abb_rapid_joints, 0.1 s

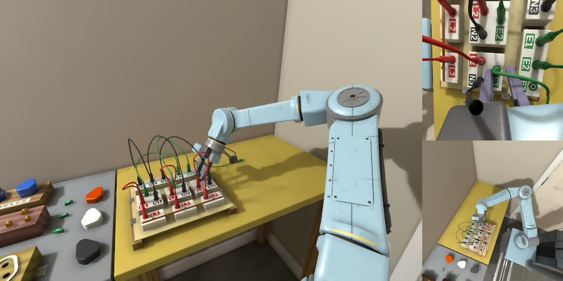R joints 58 55 83 106 -43 74 -97, 502 29 66, -14 54 -83, 97 26 0, 22. Torso joints 349. Camera 0 198 426, 84 -35 -41, -39 -92 -4
MoveAbsJ [57.8,54.8,82.5,106.2,-43.2,73.7,-97.2], vmax, fine, tool0;
g_MoveTo 22.4;
Set_torso [349.1];

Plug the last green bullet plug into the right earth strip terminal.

MoveAbsJ [58.6,54.5,83.4,105.3,-43.5,75.7,-98.2], vmax, fine, tool0;
